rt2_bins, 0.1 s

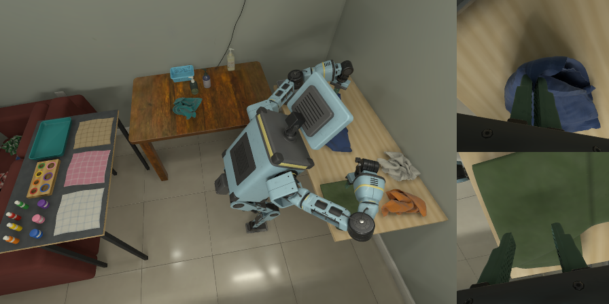R 443 -240 984, 1 0 -100, 100 -1 1, 44. L 621 420 1021, 0 1 -100, 69 -72 -1, 5. Base. Camera -277 -695 2207, 6 55 -83, 98 -17 -4

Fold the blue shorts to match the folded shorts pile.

0 128 128 128 128 128 128 152 127 136 128 128 129 126 255 128 128 128
